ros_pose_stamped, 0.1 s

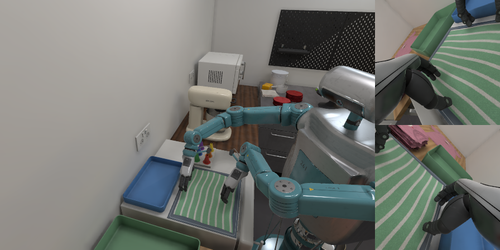R 602 -165 41, 1 2 -100, 45 89 2, 57, tips 15 11 125, 21 82 126, 4 83 125. L 422 -81 41, 2 2 -100, -73 -68 -3, 56, tips 15 -11 124, 21 -83 125, 4 -83 125. Base. Camera 700 506 776, -12 -85 -51, -99 12 2
right_pose: {position: {x: 0.6025, y: -0.1651, z: 0.0410}, orientation: {x: 0.233, y: 0.972, z: 0.010, w: 0.003}}
right_gripper: {position: 0.0570}
right_thumb: {thumb_x: 0.0154, thumb_y: 0.0107, thumb_z: 0.1246}
right_index: {index_x: 0.0213, index_y: 0.0824, index_z: 0.1256}
right_middle: {middle_x: 0.0037, middle_y: 0.0831, middle_z: 0.1255}
left_pose: {position: {x: 0.4217, y: -0.0807, z: 0.0410}, orientation: {x: -0.916, y: 0.400, z: -0.006, w: 0.013}}
left_gripper: {position: 0.0565}
left_thumb: {thumb_x: 0.0154, thumb_y: -0.0112, thumb_z: 0.1243}
left_index: {index_x: 0.0210, index_y: -0.0826, index_z: 0.1255}
left_middle: {middle_x: 0.0042, middle_y: -0.0829, middle_z: 0.1251}
base: {forward: 0.0000, left: 0.0000, turn_left: 0.000}

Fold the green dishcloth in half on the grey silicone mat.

right_pose: {position: {x: 0.6028, y: -0.1646, z: 0.0216}, orientation: {x: 0.234, y: 0.972, z: 0.014, w: 0.000}}
right_gripper: {position: 0.0569}
right_thumb: {thumb_x: 0.0154, thumb_y: 0.0105, thumb_z: 0.1246}
right_index: {index_x: 0.0213, index_y: 0.0826, index_z: 0.1256}
right_middle: {middle_x: 0.0038, middle_y: 0.0832, middle_z: 0.1254}
left_pose: {position: {x: 0.4209, y: -0.0808, z: 0.0225}, orientation: {x: -0.917, y: 0.400, z: -0.006, w: 0.008}}
left_gripper: {position: 0.0570}
left_thumb: {thumb_x: 0.0155, thumb_y: -0.0109, thumb_z: 0.1243}
left_index: {index_x: 0.0210, index_y: -0.0820, index_z: 0.1256}
left_middle: {middle_x: 0.0042, middle_y: -0.0831, middle_z: 0.1251}
base: {forward: 0.0000, left: 0.0001, turn_left: 0.000}
